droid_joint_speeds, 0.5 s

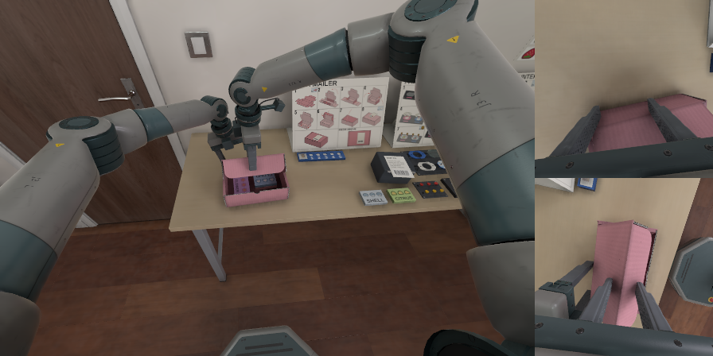R joints 107 10 -120 87 -76 63 -23, 650 -1 169, 9 1 -100, -99 -8 -9, 45. L joints 82 14 -98 59 98 -67 47, 754 48 56, 2 -23 -97, 8 -97 23, 90. Torso joints 735. Base. Head -5 48. Camera 135 -7 658, 66 -6 -75, -9 -100 0

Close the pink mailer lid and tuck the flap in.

[0.05, -0.01, -0.18, 0.38, -0.57, -0.26, 0.62, 0.68, 0.00, 0.00, 0.00, 0.00, 0.00, 0.00, 0.00, 0.30, 0.000, 0.000, 0.000, 0.000, 0.00, 0.00]
